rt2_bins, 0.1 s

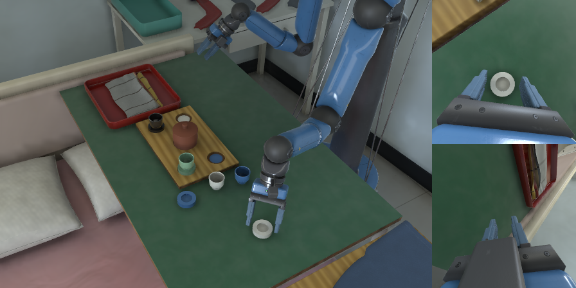R 502 -235 87, 67 0 -75, 75 0 67, 33. L 530 613 43, 24 38 -89, 85 -53 0, 71. Base. Camera 884 1376 1097, -20 -71 -67, -97 25 2

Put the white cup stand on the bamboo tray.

0 128 128 128 128 128 128 167 127 128 125 128 128 128 64 128 128 128
